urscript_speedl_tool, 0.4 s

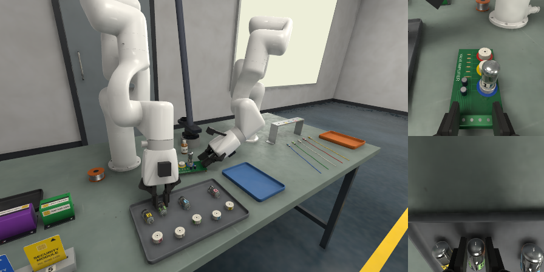R -112 397 466, 2 96 -28, 90 10 42, 21. L 23 394 706, -78 57 -25, -30 0 95, 39. Camera 433, 2 38 92, 100 -4 0

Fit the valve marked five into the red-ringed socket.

speedl(in_tool([-0.006, -0.006, -0.021, 0.00, 0.00, 0.00]), a=5) # right
rq_move(255) # right
speedl(in_tool([0.000, 0.000, 0.000, 0.00, 0.00, 0.00]), a=5) # left
rq_move(170) # left
